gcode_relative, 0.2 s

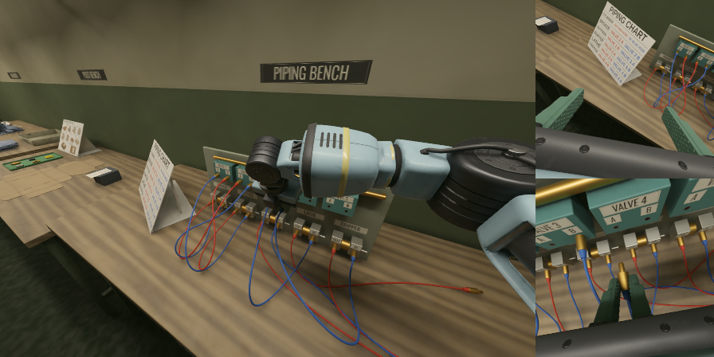R 575 -44 1083, 42 -23 -88, -48 -88 0, 15. L 360 516 1251, 83 -9 -55, -11 -99 0, 110. Base. Camera 168 1 1406, 87 0 -49, 0 -100 0

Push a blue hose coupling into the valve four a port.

T1 G91 G1 X25.9 Y-11.5 Z-11.3 A0.0 B0.0 C0.0 S0.0
